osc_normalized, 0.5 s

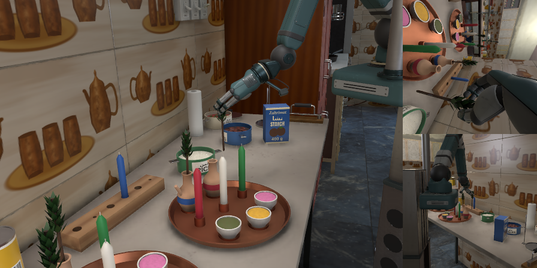R 257 533 256, 65 35 -67, -42 91 7, 26, tips 15 26 125, 24 67 125, 7 67 125. Base. Camera -613 1127 529, 82 -48 -32, -52 -85 -5

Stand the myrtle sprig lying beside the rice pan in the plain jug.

[-0.291, 0.371, 0.106, 0.051, 0.035, 0.132, 0.77, -0.006, -0.007, -0.001, 0.000, 0.000, 0.000, 0.000, 0.000, 0.000, 0.000, 0.000, 0.000]
